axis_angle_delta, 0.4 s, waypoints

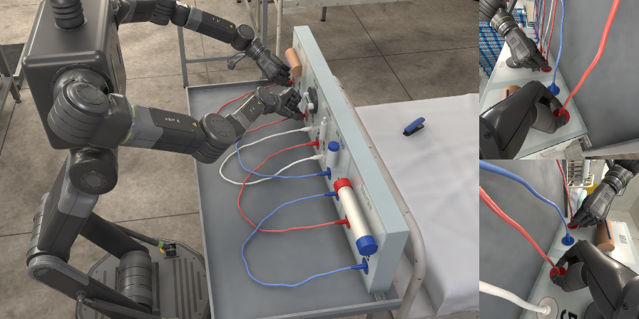R 582 198 53, 76 -9 -64, 12 99 0, 3, tips 14 34 124, 16 60 126, 7 45 63, -10 43 56, -22 42 51. L 584 386 53, 77 4 -64, -5 100 0, 4, tips 13 -32 124, 16 -58 126, 7 -45 62, -10 -43 56, -22 -42 51. Base. Camera 222 -1033 1064, 9 72 -69, 99 -14 -1

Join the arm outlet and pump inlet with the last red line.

right position: -1.1 0.0 -0.1; rotation: 0.31 -0.60 0.74 5.8; gripper: 1.1; thumb: 0.0 -0.5 0.0; index: -0.1 0.5 -0.1; middle: 0.0 -0.1 0.6; ring: 0.0 -0.1 0.4; little: 0.0 0.0 0.4
left position: -1.3 0.1 -0.1; rotation: -0.42 -0.79 -0.45 4.1; gripper: 1.4; thumb: 0.1 0.6 0.0; index: -0.1 -0.8 0.0; middle: 0.0 0.0 0.3; ring: 0.0 0.1 0.4; little: 0.0 0.1 0.4
base: 0.0 0.0 0.0
